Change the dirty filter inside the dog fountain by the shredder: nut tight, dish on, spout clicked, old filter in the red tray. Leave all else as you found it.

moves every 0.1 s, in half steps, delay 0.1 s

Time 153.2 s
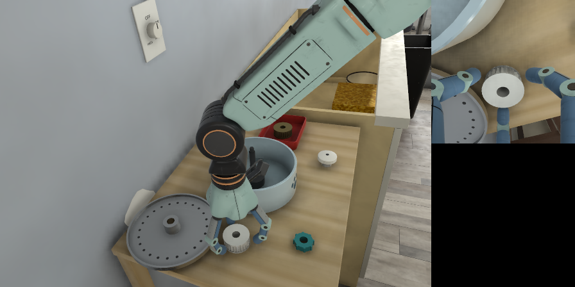C535 R497628352498600501524501403065t500459647i535520647m465520646e568515341

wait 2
Rt500505500i496498500m504498500
hold
Rt500505500i496498500m504498500
Rt500505500i496497500m504497500
Rt500505500i496497500m504497500
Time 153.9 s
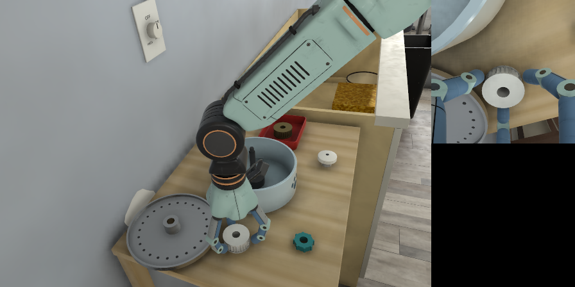C535 R497628352498600501524501403056t500465647i532518647m468519646e568515341

Rt500505500i496497500m504497500
Rt500501500i499500500m500500501
Rt500506498i492496497m508496497
Rt500512496i484491494m516491494
Rt500517494i479487491m522487491
R500494500m521488491
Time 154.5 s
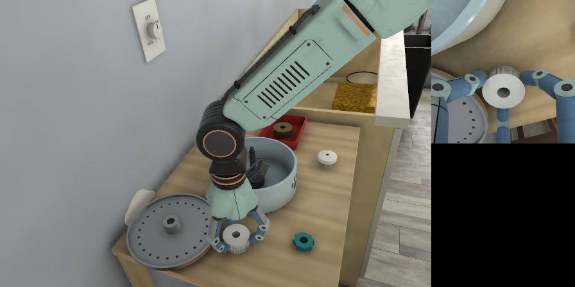C535 R497628352498600501524501403048t500469646i528516646m471516646e568515341

R500482500
R501460506500502500500i480489492
R505430520500506500500
R511412538500512500500m520489492
R516406551500514500500
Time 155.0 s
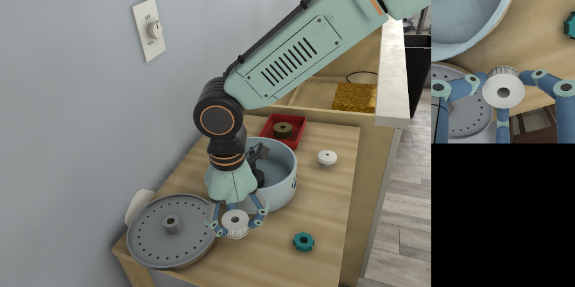C535 R498617355498600501521501402047t500469646i528516646m472516646e573512341

R520410560499516498500
R521416567499518498500
R523428577500518500500
R526442587500518500500
R529464592500518500500
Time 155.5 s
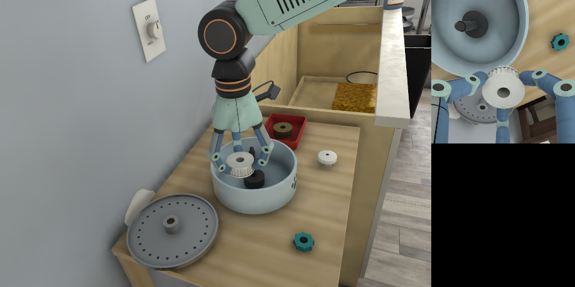C535 R504594373498600500505500400047t500469646i528516646m472516646e583507343

R530496594502518499500
R526522582502516499500
R515536552502512499500
R507534524502508499500
R502516508500504500500
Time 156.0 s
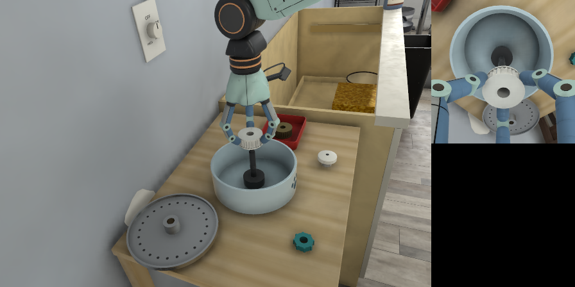C535 R511597393498600500491500400047t500469646i528516646m472516646e583509348

R503504501500502500500
hold
R499500498
R499502498
R501506502503500501500
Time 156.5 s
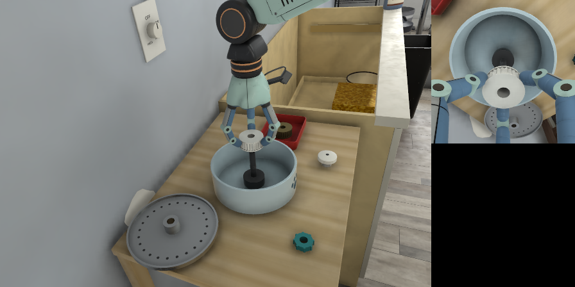C535 R511598393498600501490500401047t500469646i528516646m472516646e582509349

R501512502
R502518499
R500522500
R500522500
R500518500
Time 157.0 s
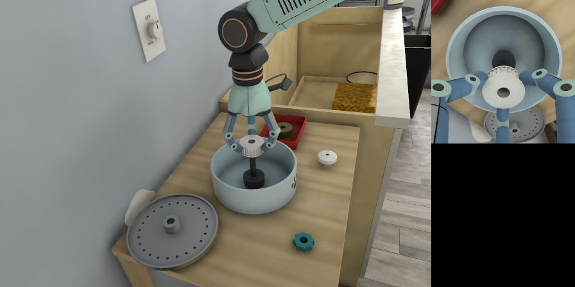C535 R511602394498600502490502401047t500469646i528516646m472516646e582509349

hold
hold
hold
R500524500
R500548500
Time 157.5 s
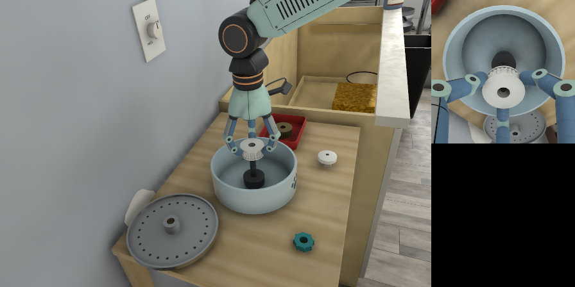C535 R511605394498600502490502401047t500469646i528516646m472516646e581510349

R500566500
R502570499
R502554499
R500530500
R501512502
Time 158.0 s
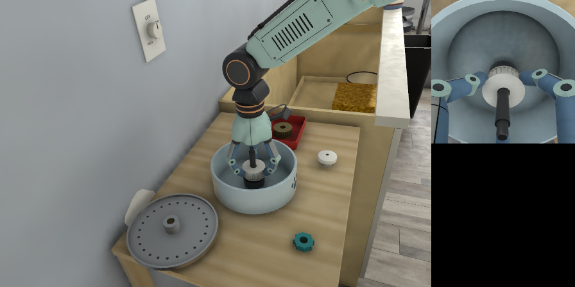C535 R511620394498600502490501401047t500469646i528516646m472516646e576513353

hold
R500502500
hold
Rt500512496i485492495m516492494
Rt500504499i495497499m506497499
Rt500499500i501501500m499500500
Rt500497500i503502500m497501500
Rt500495500i504502500m496502500
Rt500491500i507504500m493504500
Ri505503500m495503500
